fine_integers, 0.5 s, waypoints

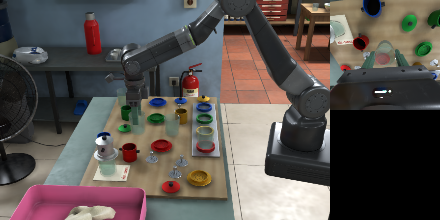R 625 170 126, 0 0 -100, 25 -97 0, 57. Base. Camera 151 1195 748, 30 -83 -47, -95 -33 -2
62463,17013,12611,-31158,-3938,31,5738,0,0,0

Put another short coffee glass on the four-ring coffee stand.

53923,11865,18171,-31156,-3934,35,4744,-7,5,0
